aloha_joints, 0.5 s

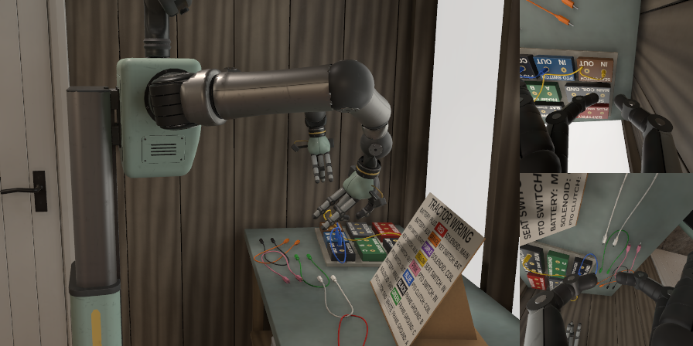R joints 100 38 -110 98 -55 19 -37, 542 -97 206, -5 40 -92, -98 -20 -3, 23, tips 0 -21 129, 23 102 129, 0 19 131, -23 102 129. L joints 95 45 -102 60 -76 6 -1, 666 422 215, 14 -2 -99, 30 95 2, 21, tips 0 20 144, 23 -103 129, 0 -18 146, -23 -102 130. Torso joints 864. Base. Camera -88 -1427 606, 27 94 -19, 96 -27 1
[1.663, 0.786, -1.780, 1.051, -1.335, 0.111, -0.023, 0.16, 0.000, 0.020, 0.144, 0.023, -0.103, 0.129, 0.000, -0.018, 0.146, -0.023, -0.102, 0.130, 1.737, 0.655, -1.925, 1.714, -0.958, 0.331, -0.653, 0.18, 0.000, -0.021, 0.129, 0.023, 0.102, 0.129, 0.000, 0.019, 0.131, -0.023, 0.102, 0.129, 0.864, 0.000, 0.000, 0.000]

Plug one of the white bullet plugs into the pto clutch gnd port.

[1.746, 0.714, -1.900, 1.003, -1.380, 0.173, -0.001, 0.17, 0.000, 0.021, 0.145, 0.023, -0.103, 0.129, 0.000, -0.019, 0.147, -0.023, -0.103, 0.128, 1.670, 0.150, -1.939, 1.410, -1.157, 0.266, -0.247, 0.18, 0.000, -0.021, 0.129, 0.023, 0.103, 0.130, 0.000, 0.020, 0.131, -0.023, 0.102, 0.129, 0.857, 0.000, 0.000, 0.000]
